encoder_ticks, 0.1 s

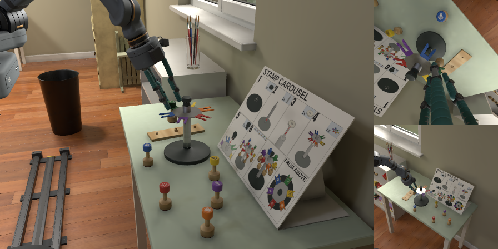R joints -55 85 43 95 18 24 42, 620 -88 165, 40 -6 -91, -90 13 -41, 38. Torso joints 822. Camera 406 -1123 570, 23 88 -42, 97 -25 -1
1420,3011,2539,3131,2252,2320,2523,38,822

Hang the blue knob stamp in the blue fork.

1426,3005,2524,3135,2239,2331,2531,38,823
